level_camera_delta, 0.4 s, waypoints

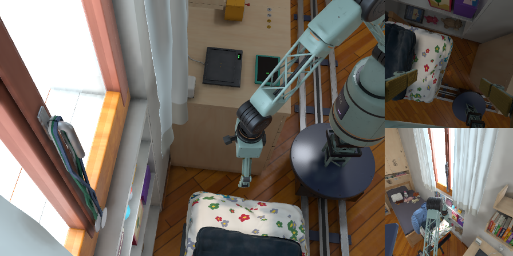R 212 1447 700, 0 100 0, 0 0 100, 176. Base. Camera 2442, 1 86 51, 100 -2 0

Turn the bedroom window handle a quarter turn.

R500500500500500500501 B512593547
